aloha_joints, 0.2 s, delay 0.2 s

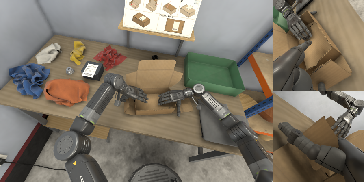R joints 61 30 -52 63 120 -68 -96, 575 -88 -9, 17 50 -85, -19 86 47, 47, tips 118 38 54, 22 106 124, 4 95 126, -13 87 121, -29 103 103. L joints 85 35 -69 75 98 -80 -59, 573 156 69, 10 13 -99, 6 99 13, 96, tips 16 -16 107, 28 -144 97, 5 -154 102, -18 -146 97, -38 -124 84. Torso joints 196. Base. Camera 211 214 734, 54 -14 -83, -16 -99 6
[1.476, 0.611, -1.198, 1.309, 1.706, -1.394, -1.032, 1.00, 0.016, -0.016, 0.107, 0.028, -0.144, 0.097, 0.005, -0.154, 0.102, -0.018, -0.146, 0.097, -0.038, -0.124, 0.084, 1.072, 0.530, -0.911, 1.104, 2.098, -1.192, -1.673, 0.49, 0.118, 0.038, 0.054, 0.022, 0.106, 0.124, 0.004, 0.095, 0.126, -0.013, 0.087, 0.121, -0.029, 0.103, 0.103, 0.196, 0.000, 0.000, 0.000]

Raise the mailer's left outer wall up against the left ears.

[1.460, 0.600, -1.133, 1.354, 1.748, -1.336, -1.004, 1.00, 0.016, -0.017, 0.107, 0.027, -0.142, 0.099, 0.005, -0.153, 0.102, -0.018, -0.145, 0.098, -0.038, -0.123, 0.086, 1.057, 0.515, -0.909, 1.068, 2.109, -1.204, -1.693, 0.48, 0.118, 0.037, 0.055, 0.022, 0.108, 0.123, 0.004, 0.091, 0.126, -0.013, 0.087, 0.121, -0.028, 0.104, 0.103, 0.196, 0.000, 0.000, 0.000]
